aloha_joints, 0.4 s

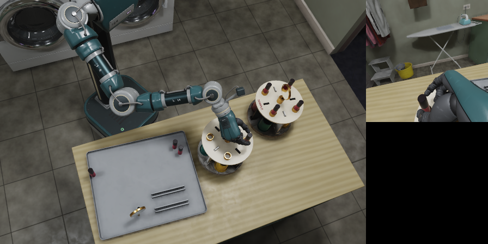R joints 62 12 -53 72 7 -71 115, 781 -2 1029, 58 44 -68, 61 -79 1, 18, tips 15 24 124, 15 70 126, 7 44 70, -10 41 61, -22 40 56. Torso joints 720. Base. Camera 853 -566 2175, -23 35 -91, 75 66 7
[1.083, 0.208, -0.934, 1.253, 0.122, -1.236, 2.009, 0.19, 0.015, 0.024, 0.124, 0.015, 0.070, 0.126, 0.007, 0.044, 0.070, -0.010, 0.041, 0.061, -0.022, 0.040, 0.056, 0.720, 0.000, 0.000, 0.000]

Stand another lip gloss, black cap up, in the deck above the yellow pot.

[1.097, 0.241, -0.940, 1.315, 0.152, -1.279, 2.010, 0.19, 0.016, 0.024, 0.124, 0.015, 0.070, 0.125, 0.007, 0.044, 0.074, -0.010, 0.040, 0.065, -0.021, 0.039, 0.059, 0.720, 0.000, 0.000, 0.000]
